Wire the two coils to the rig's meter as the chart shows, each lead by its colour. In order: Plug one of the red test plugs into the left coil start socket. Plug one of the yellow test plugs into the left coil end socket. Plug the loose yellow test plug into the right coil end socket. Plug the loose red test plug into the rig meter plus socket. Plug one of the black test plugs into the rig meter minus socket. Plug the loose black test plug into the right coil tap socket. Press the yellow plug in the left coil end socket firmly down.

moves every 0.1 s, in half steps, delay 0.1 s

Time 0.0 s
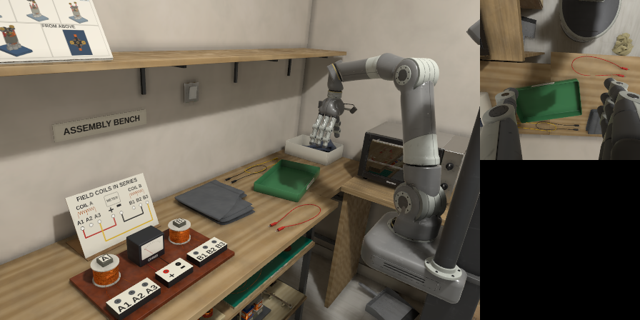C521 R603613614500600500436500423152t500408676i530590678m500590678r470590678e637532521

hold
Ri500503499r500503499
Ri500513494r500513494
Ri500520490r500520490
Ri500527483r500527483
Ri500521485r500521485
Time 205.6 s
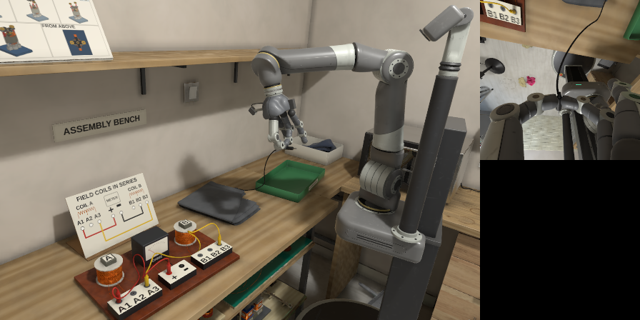C521 R543593518525596491546496589003t500485659i530596676m500512660r470595676e625528533

R484472391506460527500t500515490m500479487
R470482391505462530500t500516489m500477485r500499500
R461494397505464530500m500476484r500501500
R456500406503466530500t500517488
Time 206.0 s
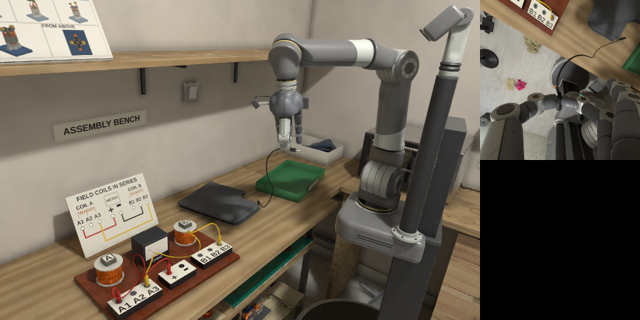C521 R538588495505600502517497599003t500485659i530594677m500512660r470593677e625528530

R459504422498470527500
R464506439498476523500i500500499
R471506460499482516500
R482504475498488511500
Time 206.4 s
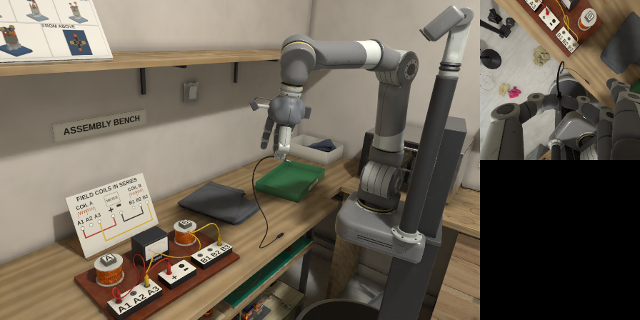C521 R529589478487599502496497600003t500485659i530593677m500512660r470595677e623528526

R490502489497496507500t500516489i500501500m500478486
Rt500514490i500500501m500480487r500499500
Rt500511493i500497502m500485492r500498501
Rt500509494i500497501m500488494
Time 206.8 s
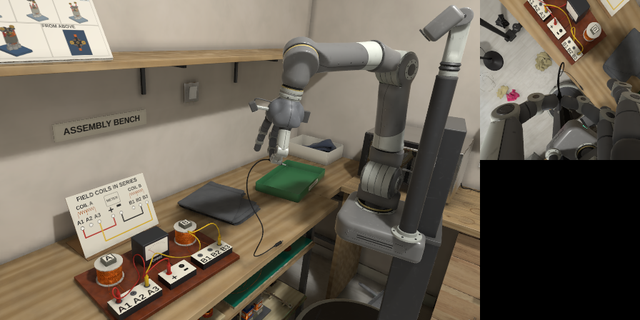C521 R527589476483599501492498600003t500485659i530594677m500512661r470594677e623528526

Ri500499500r500499500
R500500500i500501499m500488493r500500499
hold
hold
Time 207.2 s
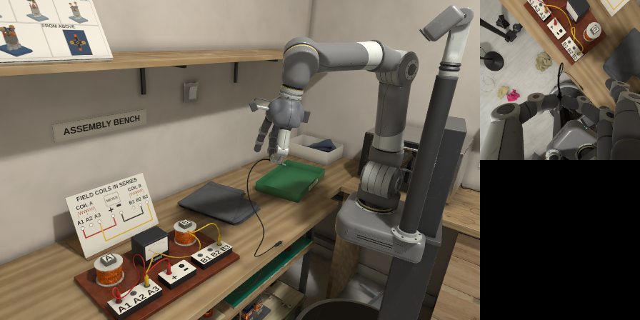C521 R527589476483599501492498600004t500485659i530592677m500512661r470593677e623528526

hold
hold
R495498505500498502500
R489496510501496504500i500501500r500501500
R479492520499494508500
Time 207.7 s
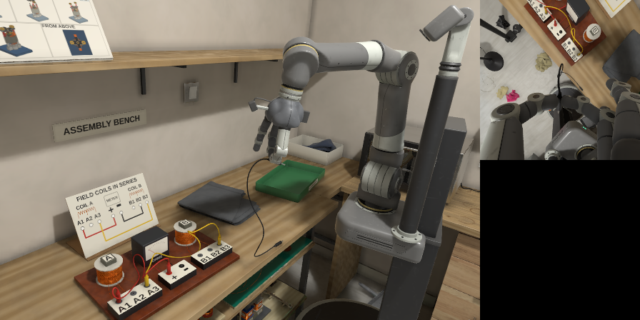C521 R526589477482598501491498600004t500485659i530593676m500512661r470594676e624528527

R468488528498492512500
R454484538497486517500
R437482547495482521500
R423482547492480526500t500510494i500501500m500485491
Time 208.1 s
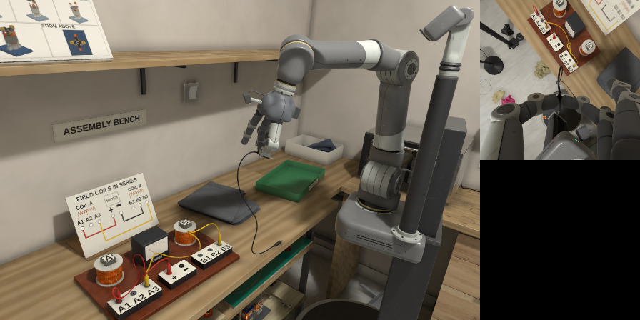C521 R515586485470595496481498598004t500485659i530594676m500512661r470594676e625528530

R412482545492480528500t500511493m500482489
R404488534492482528500t500513491m500480487
R399498516490484528500t500514490m500478485
R406516493490486526500t500516490m500476484
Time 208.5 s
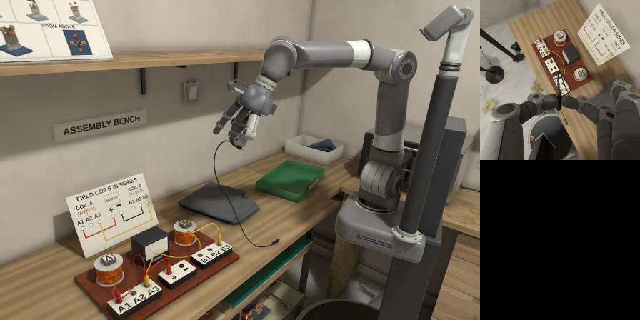C521 R494583491453587485467499594004t500485659i530595676m500512661r470594676e622528528

R417532473492490524500t500516489i500499500m500475482e467508469
R433552452491492522500e472508466
R451566435491494520500
R469578432489496520500
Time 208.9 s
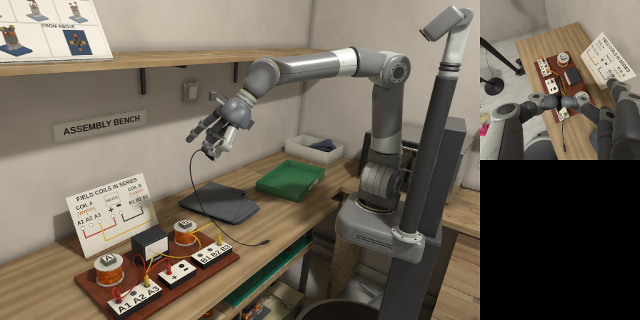C521 R478594482442578476461499592003t500485659i530594676m500512661r470594676e614530521

R484590430489496520500
R497598430489496520500
R503600433489498520500
R509600444491506520500
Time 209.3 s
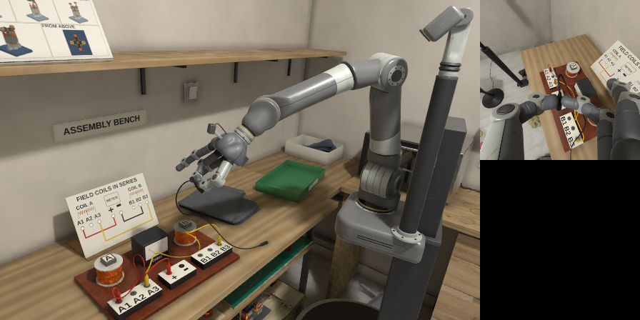C521 R476614467433567469459500591003t500485659i530594676m500512661r470594676e610531517

R513598453491512522500
R515598457491518522500
R513598466491524522500e463528435
R511598466492526524500e463540409
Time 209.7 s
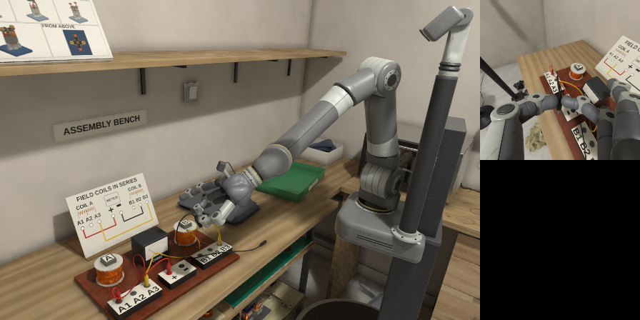C521 R478635458419554476471500596003t500485659i530594676m500512661r470594676e603535508

R508596474492528524500
R504590487493528521500
R499580496497524517500
R498564498498516512500
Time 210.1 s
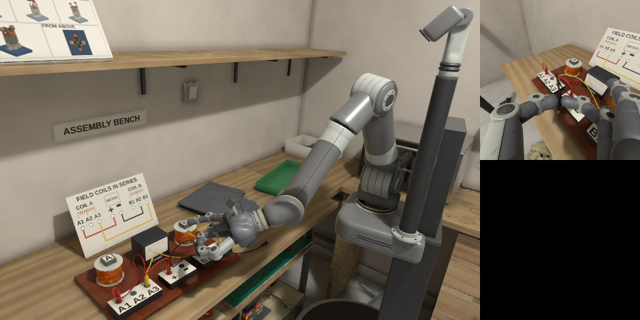C521 R478654455409540491490501600003t500485659i530594676m500512661r470594676e594547488

R496546503499510508500
R495530507t500514491i500499500m500479486r500499500
R497518505t500510493i500497501m500484490r500496501
R498510502t500508495i500498501m500487492r500498501
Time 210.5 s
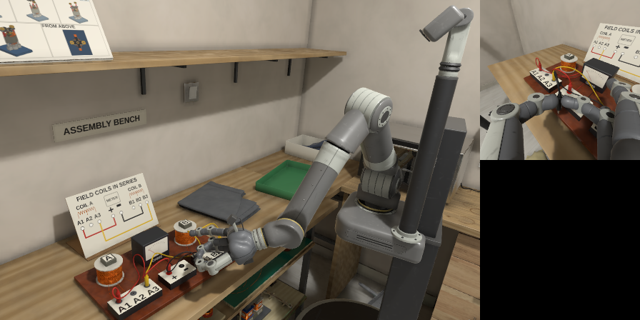C521 R477662456407536495495501600003t500485659i530593677m500512661r470593677e590553482

Ri500500501
Ri500501500r500502500
hold
hold
R497500505500500502500
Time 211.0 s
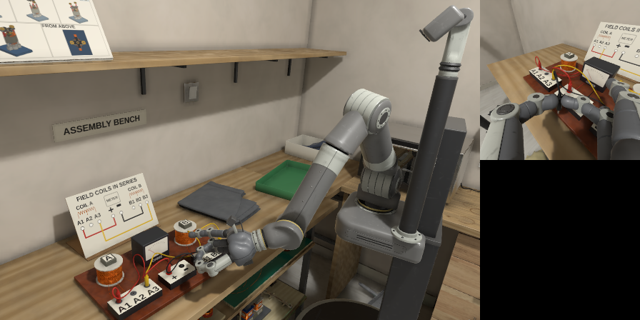C521 R477662456407536495495501600003t500485659i530593677m500512661r470594677e589554482

R491502510501500504500i500501499r500501499
R484504517501500508500
R482506523504500513500e485522482
R478508528505500515500
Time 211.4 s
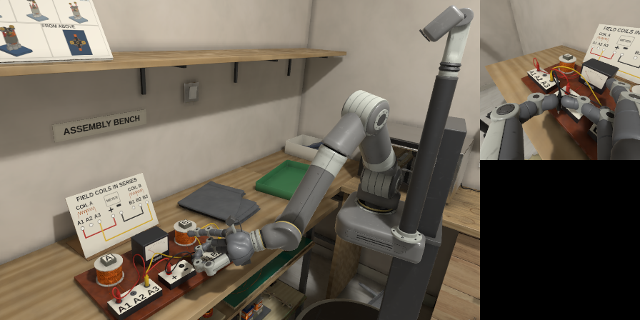C521 R474663459405532495495500600003t500485659i530593677m500512661r470594676e587557480

R474508529505500515500t500509494i500501500m500486491
R473508531505500515500t500509495m500487492
R477506530504500513500
R480504528504500510500
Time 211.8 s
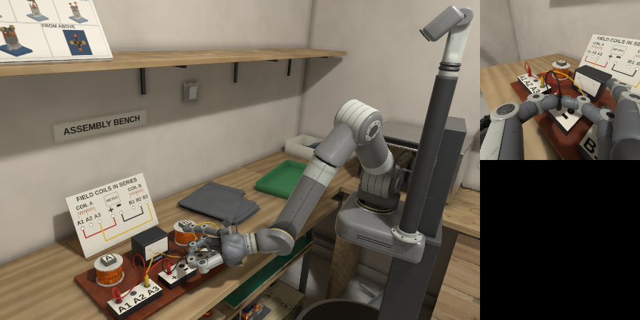C521 R468664466402521496495496600003t500485659i530595676m500512661r470595676e581563477

R482504523501500506500
R485504519501500504500
R488504516501500504500
R492502511
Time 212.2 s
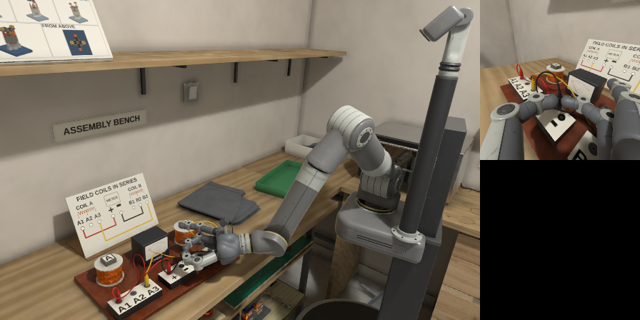C521 R465665471402517496495494600003t500485659i530595676m500512661r470595676e577566478

R495500505
R498500502
hold
R500500500
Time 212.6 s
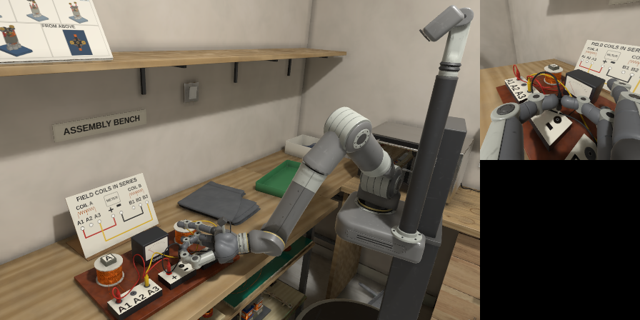C521 R464665472401516496495494600003t500485659i530595676m500512661r470595676e577566478

hold
R500500500
R502504500
R504510499498500498500
R504516499
R502518502
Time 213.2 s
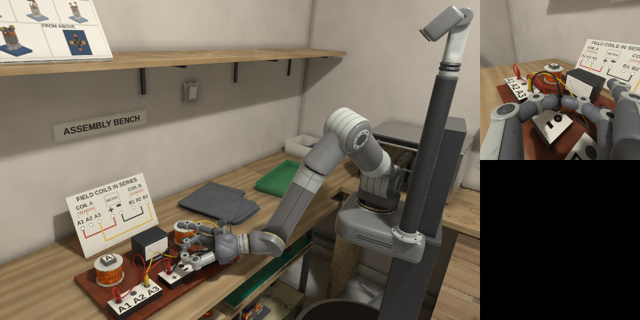C521 R464667471402517496495495600003t500485659i530595676m500512661r470595676e576567478

R502516502
R500512500
R500508500
R500506500
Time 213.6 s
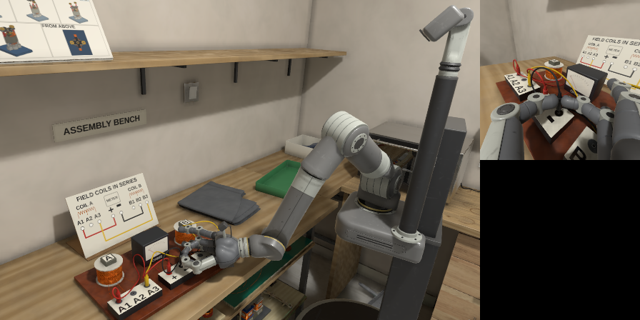C521 R464670471401517496495495600003t500485659i530595676m500512661r470595676e575570477

Rt500509494m500486491
Rt500511493m500483490
Rt500512492m500481488
R502504502t500514491m500479486
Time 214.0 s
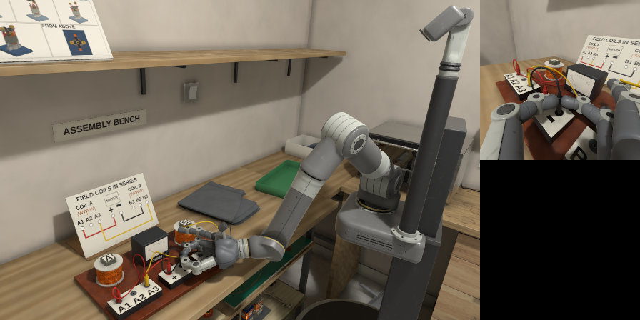C521 R464670471401517496495495600003t500485659i530595676m500512661r470595676e575570477

Rt500516490m500476484
R500506502t500517489m500475483
R500508502
R500510502m500474483e502508489
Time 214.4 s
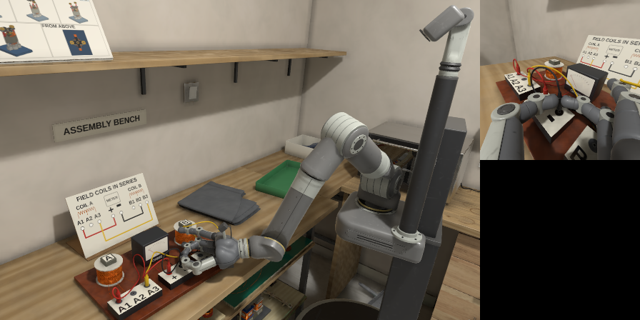C521 R464671471401516496495495600003t500485659i530595676m500512661r470595676e574570476

R500512502e502510489
R500510500e499506496
R500502500t500512493m500483490e498502500
Ri500501499m500484491r500501500
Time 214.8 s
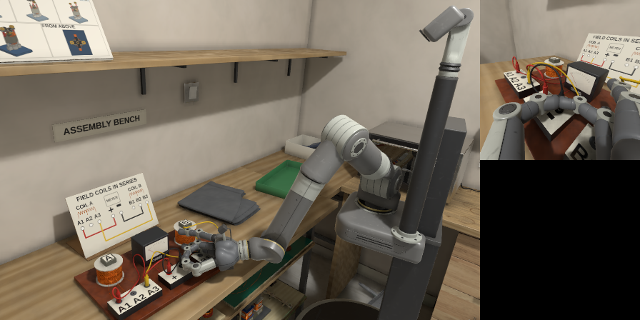C521 R464672472402517496495495600000t500489657i530595676m500506658r470595676e575571475

Ri500502499r500502499
Rt500510494i500504498m500485492r500503499
Rt500506496i500510495m500491495r500509495
Rt500497499i500519489m500503499r500519489
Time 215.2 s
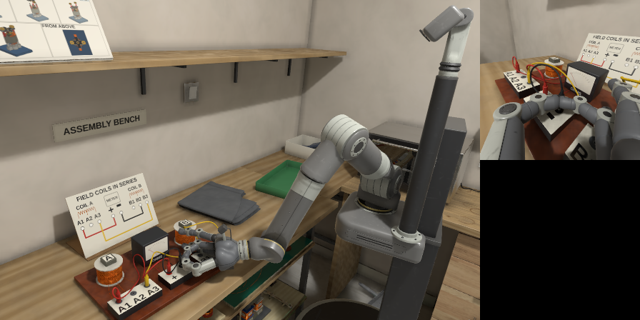C521 R464672472402517496495495600000t500489657i530597675m500506658r470597675e575571475

Rt500491501i500520487m500511502r500523485
Ri500516489m500511502r500520486
Ri500512491m500509502r500515487
Rt500497500m500506501r500510490
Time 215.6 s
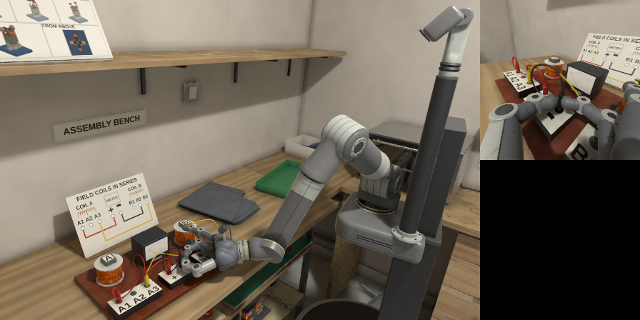C521 R464672472402517496495495600010t500482658i530620661m500515659r470622659e575571475

Rm500502501r500507493
R500498500r500501499
Rr500497503
Rr500495505
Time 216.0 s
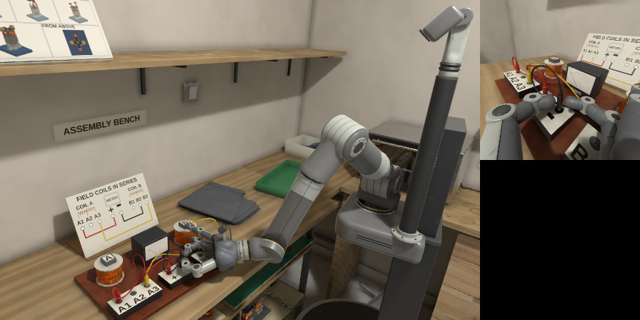C521 R464672472402517496495495600015t500480658i530625657m500519660r470629653e575571475

hold
R500498500500502498500
R498496500499504492500
R496492501498506486500
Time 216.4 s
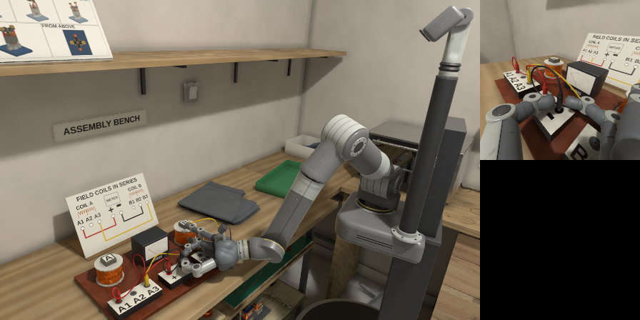C521 R464672472402518497496496600015t500480658i530625657m500519661r470625657e575570476

R490490504496508476500
R488490504495510468500
R490490504495510472500
R494492501496506478500
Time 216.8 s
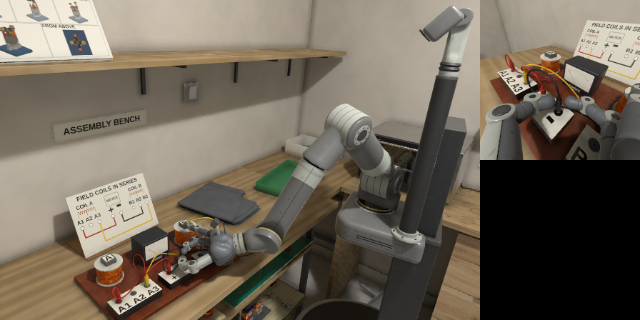C521 R462671472407536502502499600015t500480658i530625657m500519661r470625657e579562481

hold
hold
hold
hold
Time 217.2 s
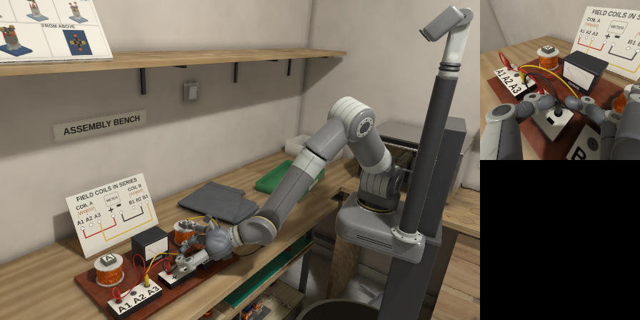C521 R462670472409542503504500600015t500480658i530625657m500519661r470625657e580560483

Rt500505500m500494499
hold
Rm500495500
Rt500504500m500495500
Rm500495500
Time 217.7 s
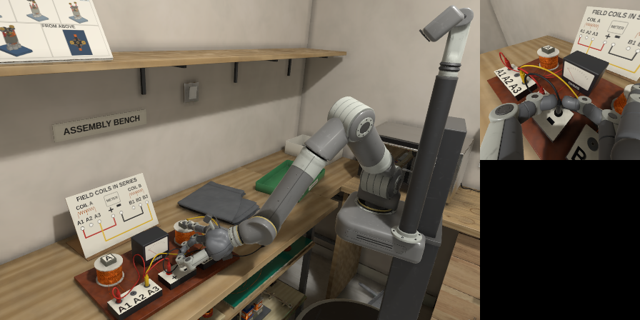C521 R462670472409542503504500600005t500484658i530625657m500513660r470625657e580560483

Rt500501499m500497498
Rt500506496i500497503m500488493r500495505
Rt500511493i500493506m500481488r500493506
Rt500513492i500491508m500479487r500493506
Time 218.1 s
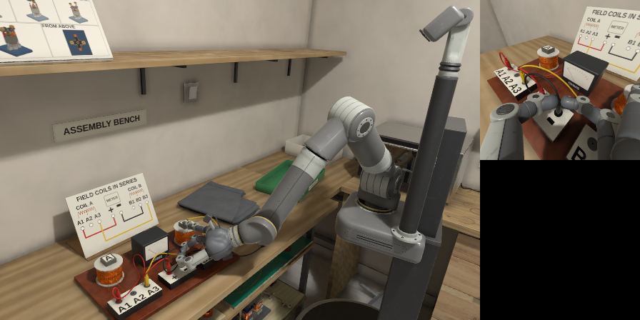C521 R462670472409542503504500600001t500485657i530623659m500510659r470622659e580560483

Ri500492506r500492506
R500502500t500511494i500492506m500482489r500492506
R500506500t500508496i500492506m500487493r500492506
R502512500t500507497m500489494r500492505
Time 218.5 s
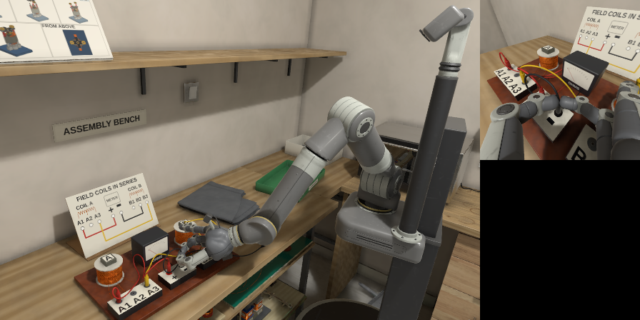C521 R462670472409542503504500600000t500486657i530609669m500509659r470613667e579560483

R502518500t500509495m500486492r500492505
R500522502t500510494m500484490r500493504
R500524502t500511494m500481489r500493504
R500522500t500513493m500480487
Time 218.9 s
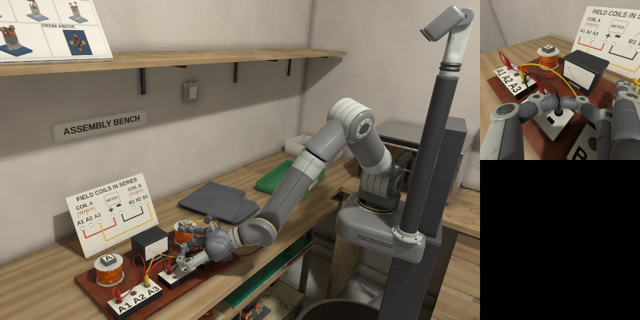C521 R462672472409542503504500600000t500486657i530607671m500510659r470604672e578561482

Rt500514492m500478486r500496502
R500512502
R500504502r500498501
R500500502r500498501
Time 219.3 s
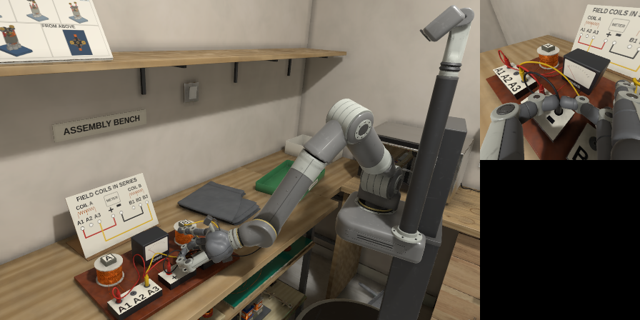C521 R462672472409542503504500600000t500487657i530607671m500510659r470599675e578561482

hold
hold
R500498500t500512493i500502498m500480487r500502499
Rt500504497i500507495m500492494r500513493
R500496500t500494501i500513490m500506500r500517490
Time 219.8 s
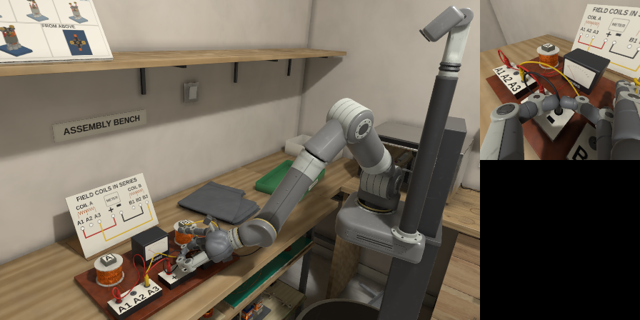C521 R462672472409542504504500600000t500486657i530609669m500510659r470602674e579561482

Rt500491502m500511501r500522484
R502496502t500490502i500510492m500512501
R506496501t500494500i500507494m500508501
R512496498t500498500m500502501r500505496
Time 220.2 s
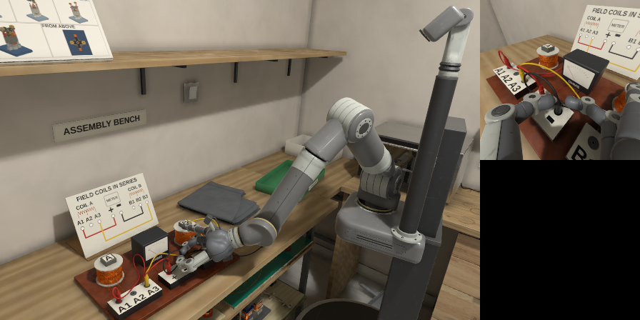C521 R462671472409542503504500600020t500477658i530623658m500521660r470622659e579560483

R517496495m500499500
R523494492i500503497m500499500
R527492490
R532492485
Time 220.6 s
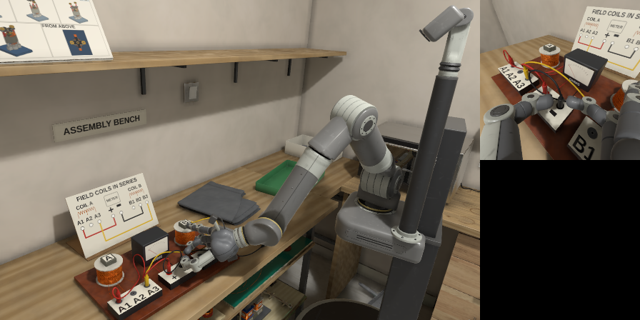C521 R467670471409542503504500600020t500477658i530622659m500521660r470625657e582558482

R535490478
R538492473e532490483
R542494469
R543494465500502500500
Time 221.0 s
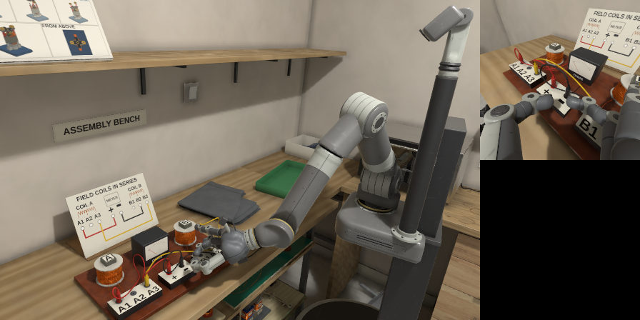C521 R476668465409542503504500600020t500477658i530622659m500521660r470625657e589555480

R541494463
R539496463
R537496468
R532496472
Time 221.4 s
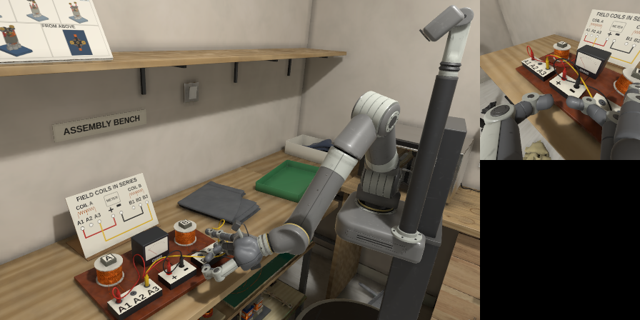C521 R484667457409542504504500600020t500477658i530622659m500521660r470625657e595554477

R525496478
R516498485
R511500490
R505500495
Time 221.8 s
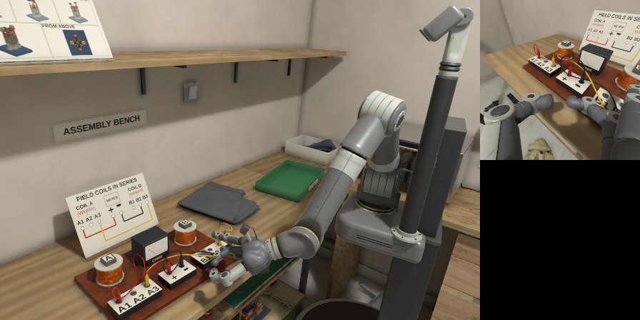C521 R489666453409542504504500600020t500477658i530622659m500521660r470625657e597554476

hold
hold
R498498498r500500499
R493496497
R489496494
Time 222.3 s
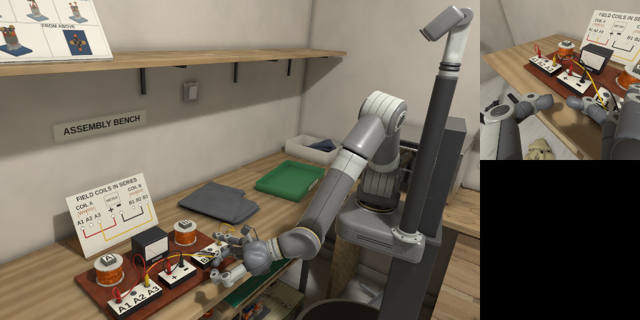C521 R488666452409542504504500600020t500477658i530622659m500521660r470624658e597554476

R484494490
R478492487r500501500
R475490486r500500501
R475486484r500499501
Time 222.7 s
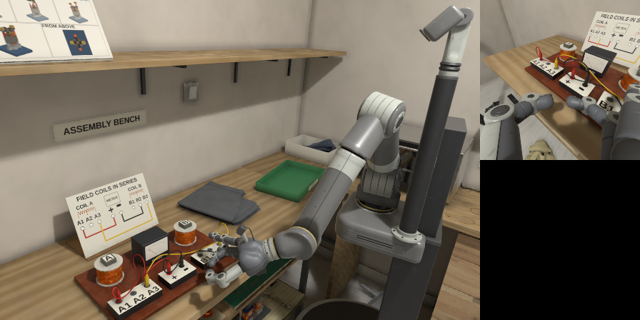C521 R484665450409542504505500600020t500477658i530622659m500521660r470626656e596555475

R477484482r500499501
R477484483
R477484485r500503497
R482482487r500502498
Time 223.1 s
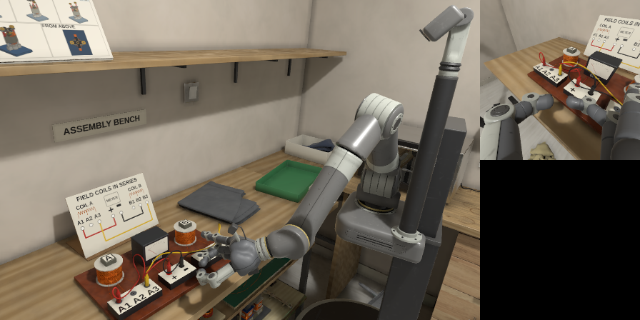C521 R479662446409542504504500600020t500477658i530622659m500521660r470624658e595555475

R486484490
R489488492
R493494495
hold
